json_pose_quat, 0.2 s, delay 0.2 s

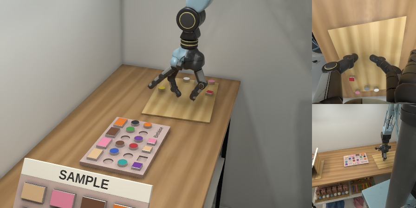R 576 -185 63, 1 0 -100, 94 -34 1, 32, tips 0 -29 176, 30 125 157, 0 27 178, -30 125 157. Camera 583 1146 694, 7 -89 -46, -100 -9 3
{"arm": {"position": [0.576, -0.185, 0.063], "rotation": [0.002, 0.820, 0.572, 0.002], "gripper": 0.032, "thumb": [0.000, -0.029, 0.176], "index": [0.030, 0.125, 0.157], "middle": [0.000, 0.027, 0.178], "ring": [-0.030, 0.125, 0.157]}}

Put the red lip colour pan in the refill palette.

{"arm": {"position": [0.500, -0.275, 0.057], "rotation": [0.000, 0.835, 0.551, -0.001], "gripper": 0.033, "index": [0.030, 0.124, 0.157]}}
